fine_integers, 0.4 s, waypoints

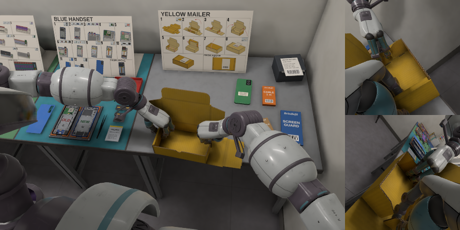R 601 -243 46, 35 2 -94, -4 100 1, 0, tips 21 49 153, 38 64 153, 6 68 154. L 582 -29 30, 0 3 -100, -4 100 3, 4, tips 21 -47 152, 29 -70 154, 6 -71 153. Base. Camera 22 -358 986, 55 25 -79, 29 -95 -10
60107,-24293,4629,-504,27804,214,0,2105,4922,15285,3833,6389,15319,571,6847,15384,58171,-2891,3008,-702,31385,456,394,2072,-4660,15156,2928,-7043,15362,617,-7146,15275,0,0,0

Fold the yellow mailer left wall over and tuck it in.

60094,-24225,4255,-572,27884,224,0,2205,5357,15124,3577,6206,15251,561,6704,15337,58180,-2755,2403,-701,31402,549,0,2373,-7514,13953,2930,-5090,14559,633,-6136,14869,-20,11,2
